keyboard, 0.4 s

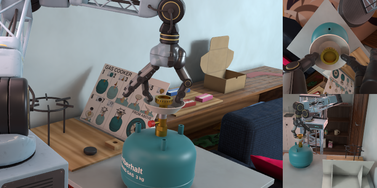R 101 390 1246, 0 100 0, -100 0 2, 70, tips 0 -48 176, 30 122 160, 0 46 178, -30 121 161. Camera 1454, 2 30 95, 100 -7 0

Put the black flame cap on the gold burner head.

> a2 r33 w2 q4
